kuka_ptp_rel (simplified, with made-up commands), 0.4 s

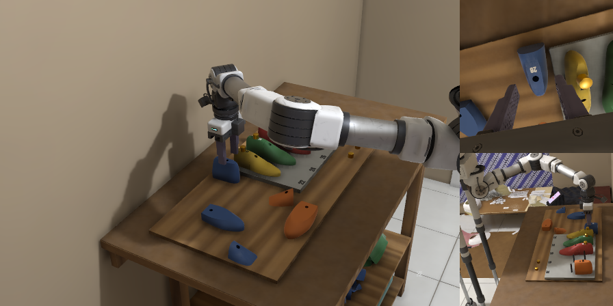R joints -31 101 103 78 76 80 -40, 837 -76 93, -1 0 -100, -9 -100 0, 49. Torso joints 631. Base. Camera 199 1065 928, 41 -74 -54, -89 -46 -4

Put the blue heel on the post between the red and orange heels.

PTP_REL {A1 0.23, A2 -1.20, A3 0.97, A4 0.06, A5 0.95, A6 -1.22, A7 -0.30}
